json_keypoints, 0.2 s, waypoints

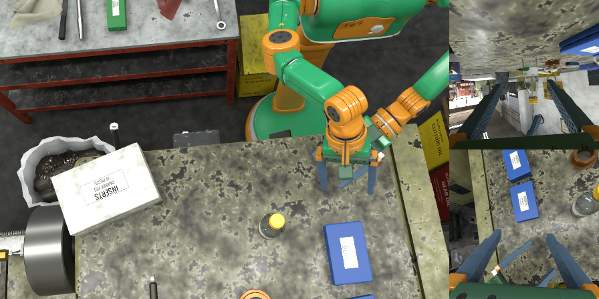R 522 -128 195, 43 18 -89, -27 -91 -31, 80. L 463 -130 102, 48 -79 -38, 86 52 1, 80. Camera 670 -399 1063, -28 3 -96, 10 99 1
{"right": {"points": [470.3, -149.6, 301.7, 534.9, -82.6, 211.0, 508.3, -173.8, 179.7]}, "left": {"points": [404.9, -34.9, 146.9, 505.4, -104.1, 102.0, 419.7, -155.7, 101.3]}}

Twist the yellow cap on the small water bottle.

{"right": {"points": [473.6, -167.9, 312.0, 564.0, -153.9, 219.6, 512.8, -239.4, 210.7]}, "left": {"points": [404.6, -35.3, 146.7, 505.0, -104.6, 101.8, 419.3, -156.1, 101.2]}}
